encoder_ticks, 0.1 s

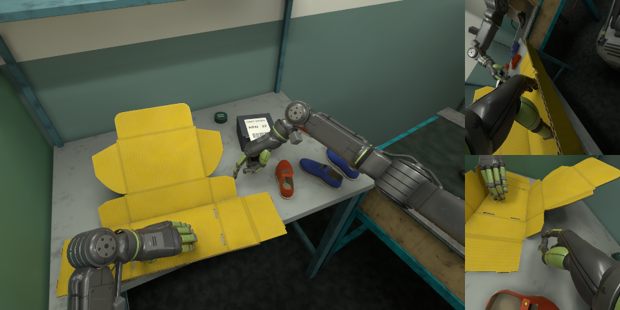R joints 62 20 -44 51 83 -78 -36, 594 -115 32, -24 15 -96, 53 85 0, 0, tips 33 78 95, 29 109 121, 6 40 64, -10 38 59, -22 37 55. L joints 31 32 -17 95 76 -88 -81, 489 192 15, 34 -9 -94, 19 98 -3, 96, tips 14 13 122, 21 -103 125, 4 -106 125, -13 -107 122, -28 -104 102. Torso joints 359. Base. Camera 150 196 657, 63 -33 -71, -46 -89 1
2756,2274,1546,2629,2989,1158,1636,0,33,78,95,29,109,121,6,40,64,-10,38,59,-22,37,55,2396,2416,1855,3126,2910,1042,1121,96,14,13,122,21,-103,125,4,-106,125,-13,-107,122,-28,-104,102,359,0,0,2048

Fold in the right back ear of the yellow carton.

2675,2300,1581,2746,3000,1235,1660,0,33,78,95,29,109,121,6,40,64,-10,37,60,-22,37,55,2389,2412,1847,3114,2895,1051,1114,88,19,8,123,22,-91,128,4,-107,125,-13,-107,122,-28,-104,102,359,0,0,2048
